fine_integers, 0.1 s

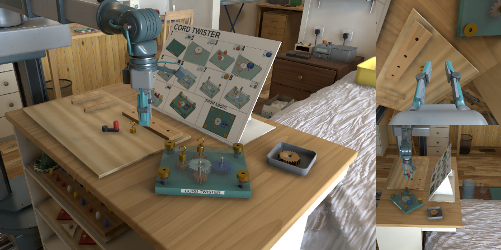R 763 74 86, 0 0 -100, 64 -77 0, 32. Base. Camera 1342 -390 430, -61 66 -44, 73 69 2
76283,7401,8642,29501,10751,44,3188,0,0,0

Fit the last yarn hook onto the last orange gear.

70705,8395,7733,29501,10754,44,3487,1,-18,0
